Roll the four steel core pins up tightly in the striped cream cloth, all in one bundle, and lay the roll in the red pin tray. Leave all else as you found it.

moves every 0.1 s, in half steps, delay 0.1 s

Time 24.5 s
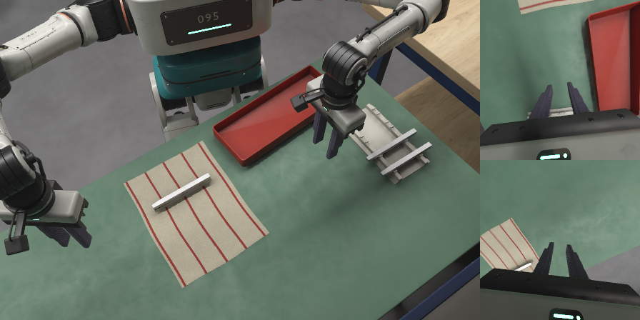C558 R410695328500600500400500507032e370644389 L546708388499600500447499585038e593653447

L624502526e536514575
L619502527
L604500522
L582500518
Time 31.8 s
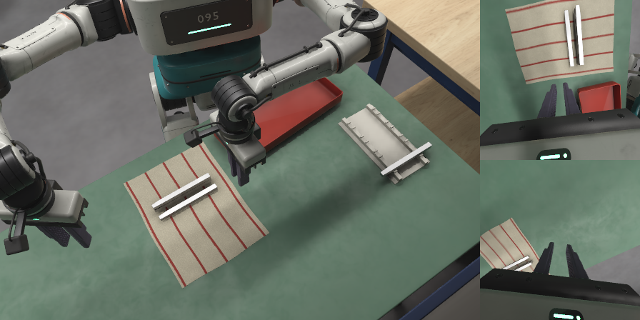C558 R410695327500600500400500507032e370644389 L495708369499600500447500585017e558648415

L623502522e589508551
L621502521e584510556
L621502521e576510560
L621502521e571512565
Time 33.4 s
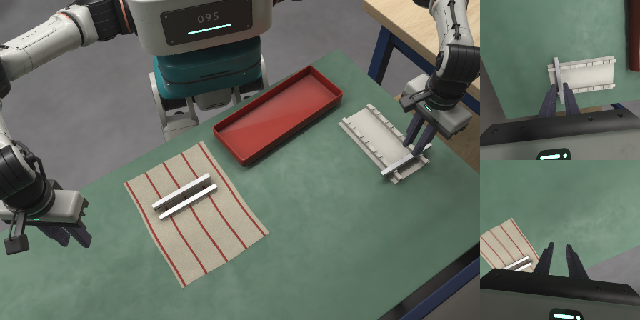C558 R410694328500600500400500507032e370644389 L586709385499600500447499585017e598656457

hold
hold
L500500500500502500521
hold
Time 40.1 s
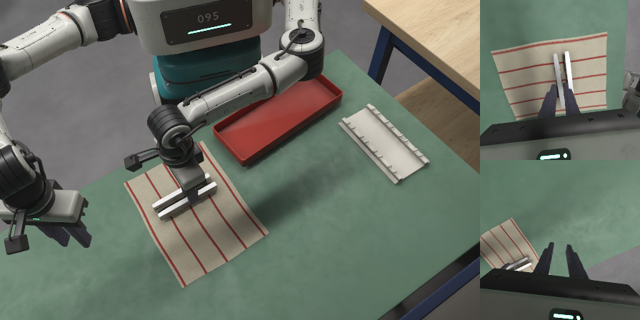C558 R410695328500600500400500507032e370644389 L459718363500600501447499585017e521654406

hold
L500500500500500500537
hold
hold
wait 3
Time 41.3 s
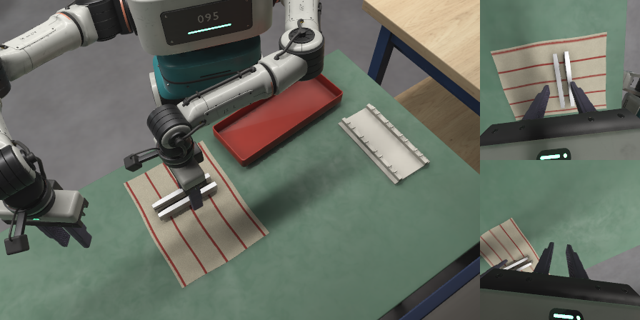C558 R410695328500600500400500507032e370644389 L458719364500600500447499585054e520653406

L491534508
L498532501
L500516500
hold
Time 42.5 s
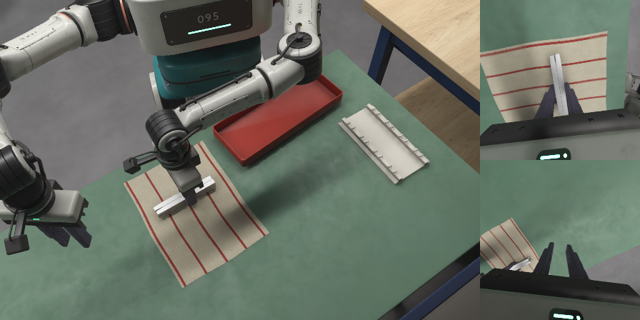C558 R410695328500600500400500507032e370644389 L457725365500600501447499585024e520656406

hold
L500500500500500500508
hold
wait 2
R500502506500504500500 L500494500
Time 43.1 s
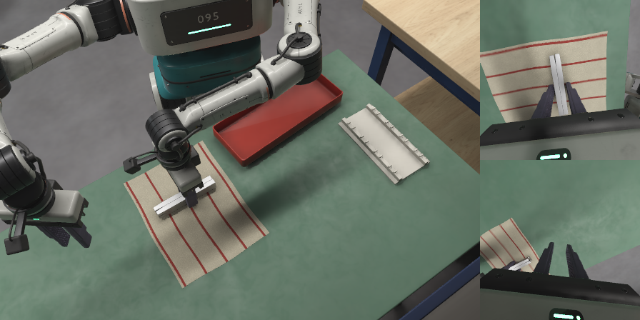C558 R410695328500600500400500507032e370644389 L457725365500600501447499585032e520656406

R503506518500512500500 L500484500
R506510531501522498500 L500474500
R507514542503530497500 L500466500
R507516546504534495500 L500460506
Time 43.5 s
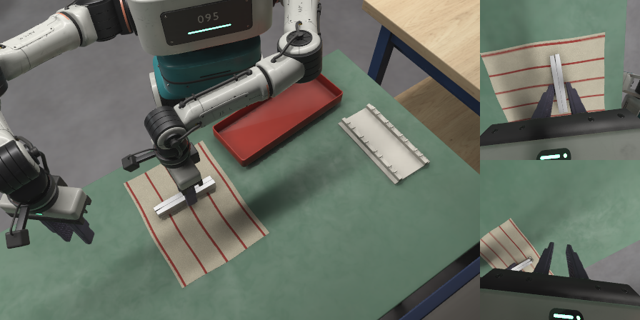C558 R410696332501600500402501519032e366646392 L457721365500600501447499585032e520654406

R507518546504534495500 L503462520498500501500
R507518548505534497500 L503472532
R509518548505534497500 L502488542499500504500
R509518548506534495500e473504521 L501500552498500506500e541490502
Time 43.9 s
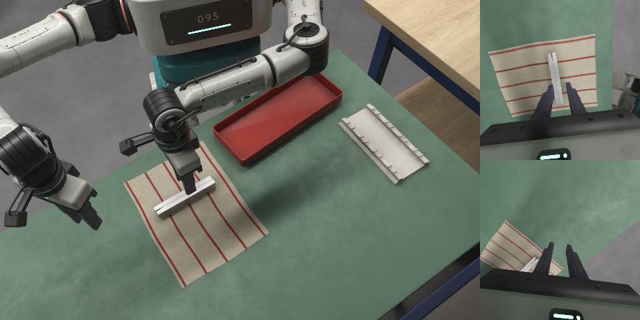C558 R412701344504600502412503547032e359648396 L457714372498600499447500585032e525651407

R507516546506534495500 L503502555498500506500
R507516548505534497500 L504502556498500506500
R508520550507534498500 L503502555499500504500
R511522553507534498500 L503502555499500504500
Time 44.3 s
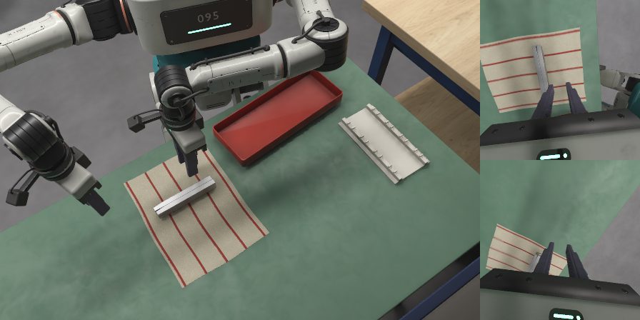C558 R414704353507600504425503566032e353650401 L458714382494600496447500585032e534649408

R517524561507534498500 L503502553499500504500
R524528568505530497500 L502502551499500504500
R531530572505524497500 L501502546499500504500e517492505
R533530566502516499500 L502500536499500504500
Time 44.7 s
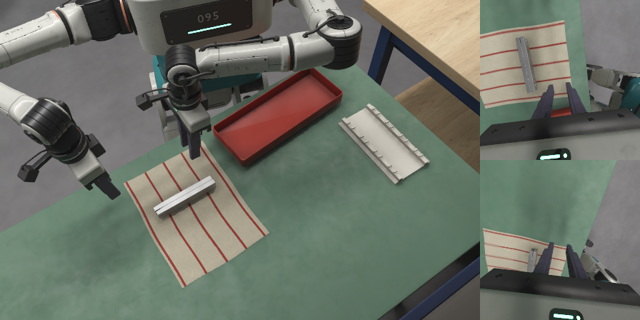C558 R418710367510599506443501582032e349653405 L458715394491599494447500585032e539648409

R532524553 L502500528
R523518536 L501502517499500502500
R510512515502500499500e502496499 L500506506
R501506502 L499506502
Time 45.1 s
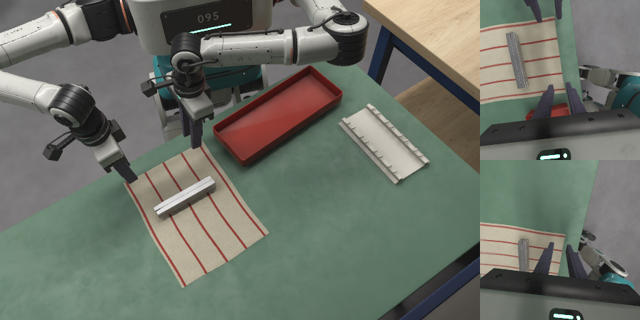C558 R424715378510599506447500585032e349653405 L459715399489599493447500585032e541648409

hold
hold
hold
R502524499500500500494 L502524501500500500494
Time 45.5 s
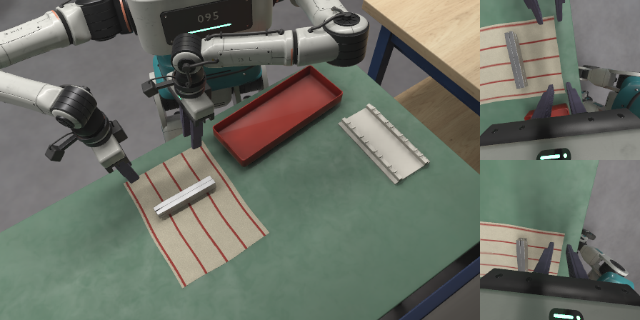C558 R424715377510599506447500585032e349653405 L459715399489599493447500585032e541648409

R505548497 L504546501
R503552497 L502550499
R502540499 L500540500
R500522500 L499524502
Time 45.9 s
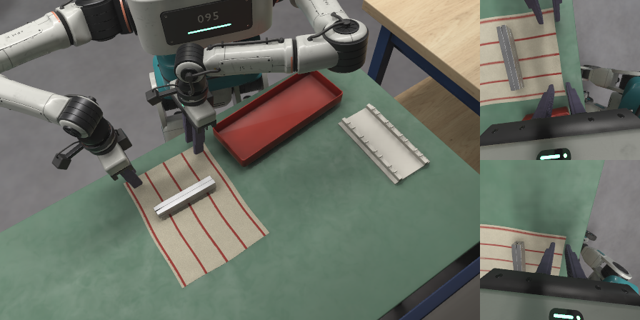C558 R424724377510599507447500585026e349656404 L459724399489599494447500585026e541653408

hold
hold
hold
hold
R501508498502500501497 L502508499502500499497
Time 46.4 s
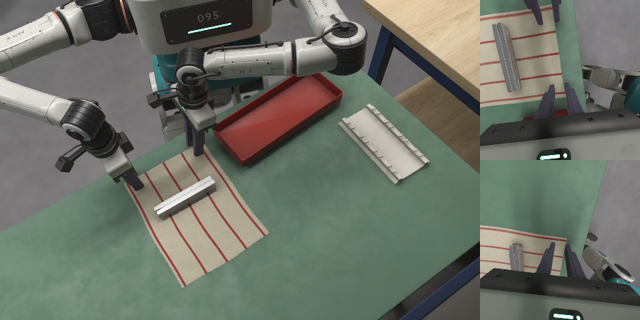C558 R425725377510599506447501585026e349656404 L459725399489599493447501585026e541653408

R503508497 L503508497
R504508495 L504508495502500501500
R502508494 L506508495502500501497
R502508494500500500497 L506508493
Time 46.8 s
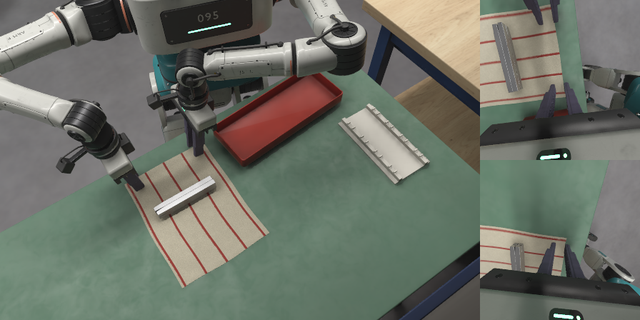C558 R425725376510599506447500585023e350656403 L459725399489599493447500585020e541653408

R502508494 L506508493502500501497
R504508495501500498497 L504508493
R504508495 L504508493500500500497
R501508496500500500497
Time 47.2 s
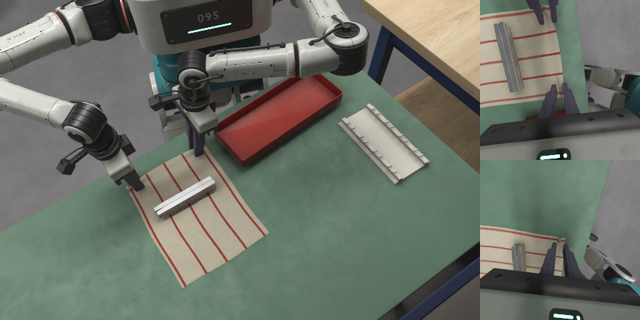C558 R426725375511599506447501585015e351656403 L460725398489599493447500585013e542654408

L503508497500500500497
R501508498502500501497
L502508499502500499497
R498508499501500498497
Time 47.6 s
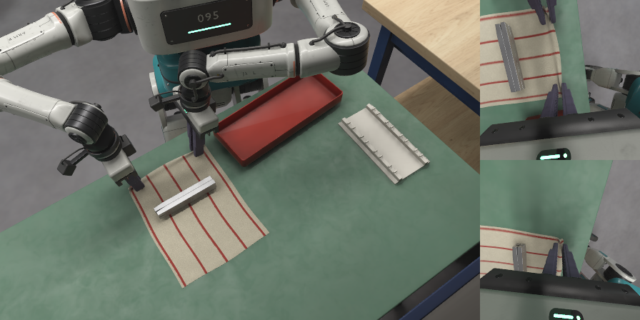C558 R426725375510599506447500585007e351655402 L460725397489599494447500585005e542654408

L502508499500500500497
R498508499500500500497
hold
hold
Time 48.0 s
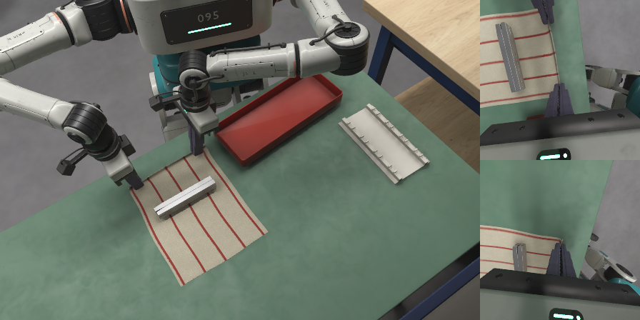C558 R426725375511599506447501585003e351656402 L460725397489599493447500585002e542654408

R502490494503500503500 L506490493504498501500
R506472487507500504500 L510472488508500502500
R511458483507500504500e527472479 L512456481507500504500
R512452481507500504500 L513450479507500504500
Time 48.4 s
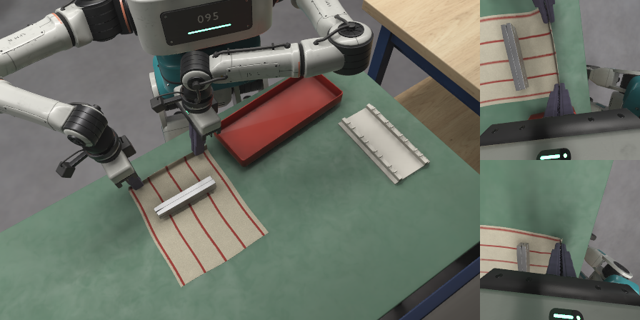C558 R427720373509599510447496585002e354653399 L462720395487599497447496585002e545653409

R517450472508500507500 L519448472511500505500
R523452463510498507500 L523450463512500508500
R528460456512500508500 L530460455512500508500e519492508
R531470451512500508500 L532470449512500508500e512500503
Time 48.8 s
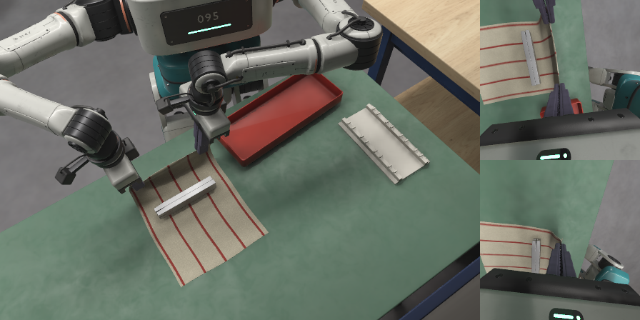C558 R432709365504598518447487584002e365647392 L467709387482598505447486584002e549651410

R532482447512500508500 L533480445510500507500e506508500
R532492447510500509500 L535492444511500505500e502514499
R531506451510500509500 L534506449511500505500e501518498
R528518456510500507500 L528518456510500507500e495522494
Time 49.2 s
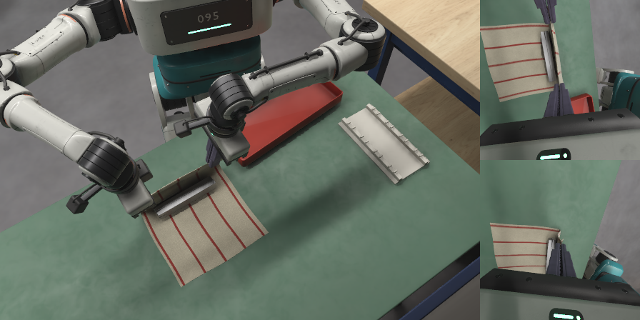C558 R440708353497596528448474582002e383646383 L475707374476596515449474582002e549654410

R522526461508500507500 L524526461510498507500e493522494
R518528468508500507500 L520532468511498505500
R513530479507500506500 L513534479507500504500
R508532486505500506500 L508534488505500504500
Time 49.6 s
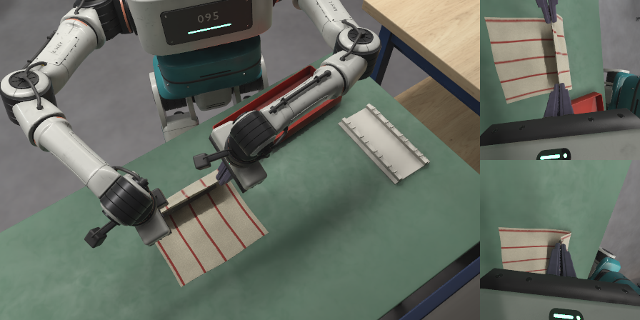C558 R443713347493594535450467580002e397650379 L478713368472593522450466580002e547660409

R505532491505500504500 L505532491505500504500
R504530493505500504500 L505530491505500504500
R502518494 L504518495
R501506498
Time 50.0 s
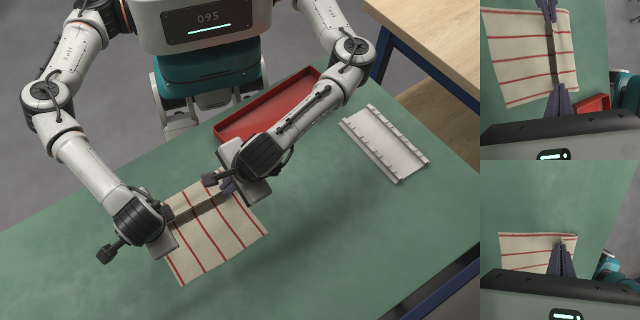C558 R444719345491592538451462578002e402654377 L479719367470592525451462578002e547664408

L500500500500500500500
R501500498500500500500
hold
hold
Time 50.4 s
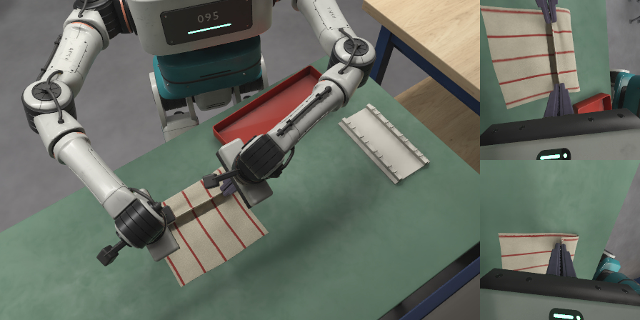C558 R444719345491592538451463578002e403654377 L479719367470592525451462578002e546664408

R499500502500500500520 L499500502500500500520
hold
hold
hold
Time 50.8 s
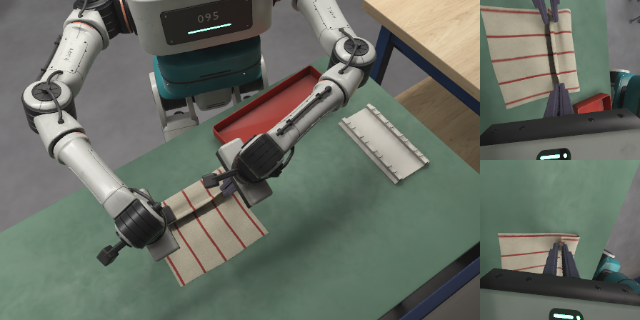C558 R444719345491592538451463578022e402654377 L479719367470592525451462578022e547664408

hold
hold
R501498498 L501498498
R508486488495500496500 L507486490495500496500
R515474477489500495500 L513474477490500493500
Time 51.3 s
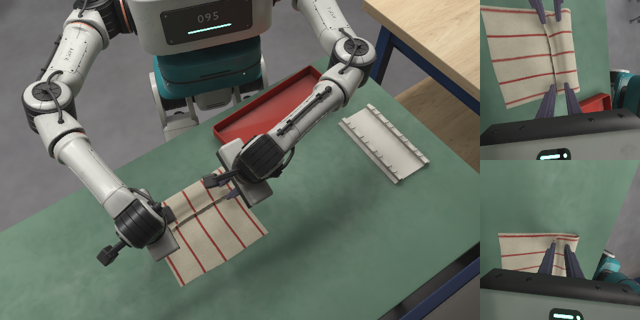C558 R445718344492593537450464579022e403653377 L480718366471593524450464579022e546663408

R520472468482500491500 L520472468483500489500
R524480461477500485500 L523478463477500487500
R529486452474500482500 L530486455475500484500
R536492442473500484500 L535492444475500484500
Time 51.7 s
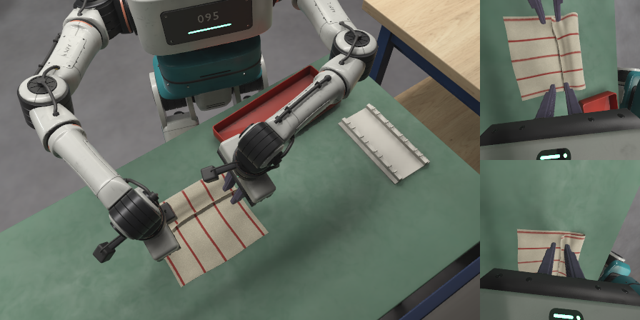C558 R449713337500597524448479583022e400650378 L484713359478597511448479583022e547657409

R543502431479500487500 L541502433477500485500e490482499
R549510427484500489500 L547508426483500489500e484488497
R541512437488500492500 L542508435488500492500
R529508452491500495500 L531508453491500495500
